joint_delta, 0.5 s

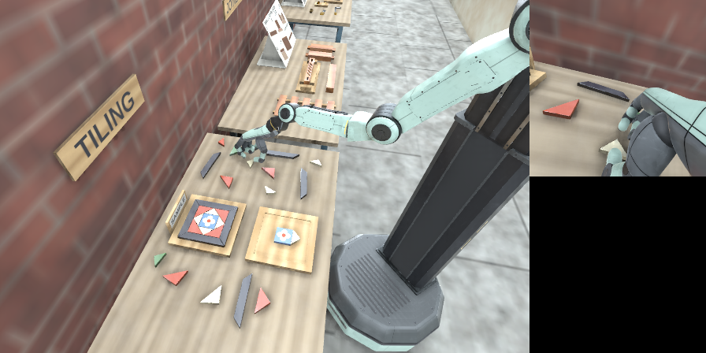R joints 63 26 55 27 -47 -12, 473 -535 25, 28 18 -94, 55 -84 0, 20, tips 22 29 129, 23 83 131, 8 53 90, -13 48 80. Torso joints 780. Base. Camera 861 268 894, -34 -59 -74, -87 49 0

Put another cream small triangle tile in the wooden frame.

R500514444516539479499t500500500m500500500r500501499 B500500500
